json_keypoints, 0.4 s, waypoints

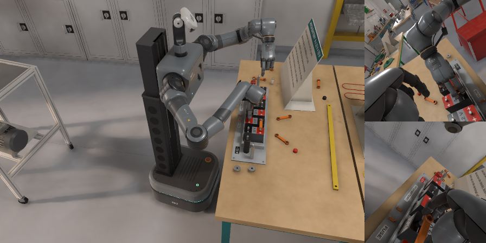R 437 -27 134, 0 0 -100, -15 99 0, 80, tips 16 -3 125, 28 91 125, 6 96 125, -14 43 57. L 460 121 302, 0 0 -100, -34 94 0, 37, tips 17 -9 124, 27 -83 125, 6 -44 75, -13 -40 66. Base. Camera 624 -1269 1229, -31 66 -68, 93 37 -7
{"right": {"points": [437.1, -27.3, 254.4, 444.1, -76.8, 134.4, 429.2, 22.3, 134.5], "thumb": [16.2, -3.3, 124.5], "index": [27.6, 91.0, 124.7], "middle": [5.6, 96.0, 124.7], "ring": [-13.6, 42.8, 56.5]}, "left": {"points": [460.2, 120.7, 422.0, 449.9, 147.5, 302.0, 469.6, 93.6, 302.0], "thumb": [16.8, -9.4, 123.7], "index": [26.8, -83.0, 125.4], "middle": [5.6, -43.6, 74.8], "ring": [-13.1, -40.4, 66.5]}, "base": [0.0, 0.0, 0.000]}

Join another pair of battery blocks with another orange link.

{"right": {"points": [436.8, -26.6, 245.5, 444.0, -68.7, 125.4, 428.3, 15.6, 125.5], "thumb": [16.5, 11.1, 126.3], "index": [26.7, 84.0, 125.0], "middle": [5.6, 88.2, 124.6], "ring": [-13.4, 42.8, 56.5]}, "left": {"points": [460.1, 121.2, 421.5, 449.9, 147.8, 301.5, 469.5, 94.2, 301.5], "thumb": [16.7, -9.6, 123.7], "index": [27.3, -83.8, 125.3], "middle": [5.6, -43.5, 74.5], "ring": [-13.2, -40.4, 66.6]}}
